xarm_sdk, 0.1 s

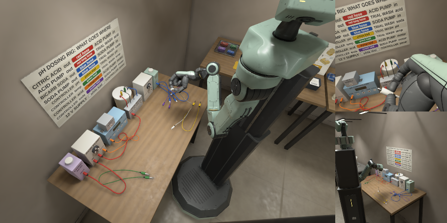R 149 -376 1220, 73 9 -68, 9 -100 -4, 0, tips 23 41 128, 26 65 131, 8 54 76, -13 52 67. Base. Camera 629 222 1976, -37 -50 -78, -82 57 3
arm.set_servo_cartesian([149.2, -376.4, 1220.3, -176.2, -47.4, 2.1])
arm.set_gripper_position(0)
arm.move_thumb(23.0, 41.0, 128.1)
arm.move_index(25.6, 65.1, 131.2)
arm.move_middle(8.5, 54.3, 75.5)
arm.move_ring(-13.4, 52.0, 67.4)
base.move(0.0, 0.0, 0.0)

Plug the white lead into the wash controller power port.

arm.set_servo_cartesian([160.2, -390.4, 1274.9, -175.1, -53.2, 0.0])
arm.set_gripper_position(2)
arm.move_thumb(23.8, 49.4, 124.4)
arm.move_index(26.2, 57.0, 126.7)
arm.move_middle(8.5, 54.4, 75.4)
arm.move_ring(-13.4, 51.4, 67.3)
